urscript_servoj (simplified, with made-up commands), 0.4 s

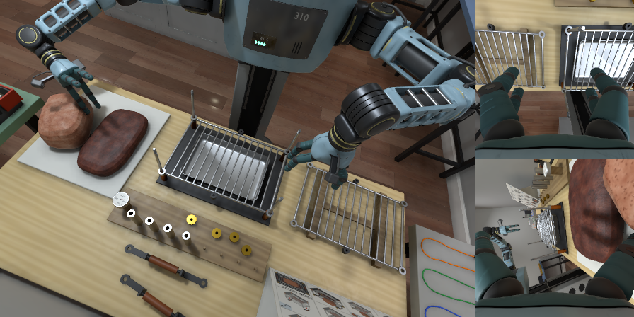R joints 118 119 -130 74 148 -89 71, 295 -513 158, 48 79 -38, -20 -32 -92, 112, tips 18 -93 114, 19 99 108, -19 94 113, -19 -95 113. L joints 95 41 -85 105 -84 96 -37, 452 130 253, 1 -1 -100, -20 -98 1, 105, tips 18 61 131, 19 -61 131, -19 -61 131, -19 61 131. Torso joints 702. Base. Camera 741 -85 744, -50 5 -87, -13 98 13
right: servoj([2.0587, 2.0740, -2.2772, 1.2977, 2.5800, -1.5549, 1.2356])
right: rq_move(0)
right: set_thumb([0.018, -0.093, 0.114])
right: set_index([0.019, 0.099, 0.108])
right: set_middle([-0.019, 0.094, 0.113])
right: set_ring([-0.019, -0.095, 0.113])
left: servoj([1.6589, 0.7116, -1.4790, 1.8315, -1.4686, 1.6840, -0.6457])
left: rq_move(15)
left: set_thumb([0.018, 0.061, 0.131])
left: set_index([0.019, -0.061, 0.131])
left: set_middle([-0.019, -0.061, 0.131])
left: set_ring([-0.019, 0.061, 0.131])
set_torso([0.702])
set_base([0.000, 0.000, 0.0000])

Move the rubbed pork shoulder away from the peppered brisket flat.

right: servoj([2.0336, 2.0885, -2.2466, 1.3359, 2.5535, -1.4964, 1.2717])
right: set_thumb([0.018, -0.094, 0.112])
right: set_index([0.019, 0.101, 0.104])
right: set_ring([-0.019, -0.094, 0.112])
left: servoj([1.6589, 0.7109, -1.4791, 1.8318, -1.4689, 1.6839, -0.6446])
left: set_middle([-0.019, -0.060, 0.131])
left: set_ring([-0.019, 0.060, 0.131])
set_base([0.000, 0.000, -0.0005])
